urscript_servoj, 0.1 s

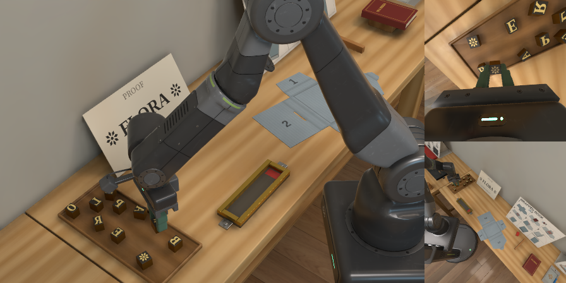R joints -6 42 96 0 42 -21, 523 -13 885, 0 0 -100, 47 -88 0, 23. Torso joints 479. Camera 412 769 1830, 0 -73 -68, -100 1 -1
servoj([-0.1134, 0.7400, 1.6678, -0.0004, 0.7326, -0.3715])
rq_move(201)
set_torso([0.479])

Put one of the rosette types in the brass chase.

servoj([-0.0834, 0.6598, 1.7916, -0.0008, 0.6907, -0.5498])
rq_move(225)
